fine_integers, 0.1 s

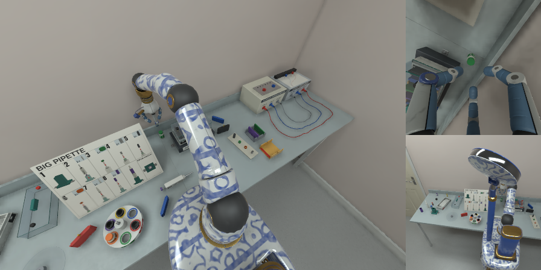R 670 27 957, 0 -1 -100, 100 -4 0, 45, tips 0 -30 146, 26 15 146, -27 15 147. Base. Camera 5 112 1597, 53 -32 -78, -52 -86 0
66983,2714,95683,22585,21717,-24,4467,0,-3011,14641,2624,1522,14634,-2654,1514,14659,0,0,0

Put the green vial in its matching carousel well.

67047,2804,91653,22710,21597,-57,4511,0,-3019,14640,2637,1520,14628,-2689,1570,14652,-4,-8,1
